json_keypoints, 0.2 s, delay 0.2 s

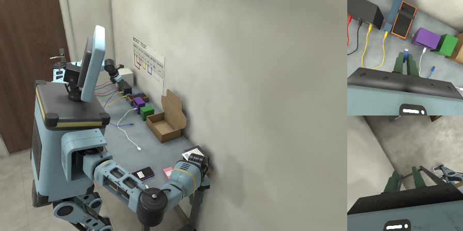R 421 -501 966, -7 -26 -96, -96 27 0, 36. L 464 524 1055, 40 7 -91, 16 -99 0, 11. Base. Camera -75 -969 1907, 47 67 -57, 85 -52 7
{"right": {"points": [429.7, -470.4, 1081.9, 448.4, -508.8, 966.3, 394.0, -493.6, 966.2]}, "left": {"points": [415.9, 515.6, 1164.5, 466.5, 508.4, 1054.8, 461.4, 539.2, 1054.9]}, "base": [0.0, 0.0, 0.000]}

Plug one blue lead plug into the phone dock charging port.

{"right": {"points": [429.8, -470.3, 1081.7, 448.6, -508.9, 966.1, 394.2, -493.7, 966.0]}, "left": {"points": [431.0, 570.3, 1096.6, 476.0, 563.6, 985.0, 474.8, 583.8, 985.2]}, "base": [0.2, 0.0, 0.000]}
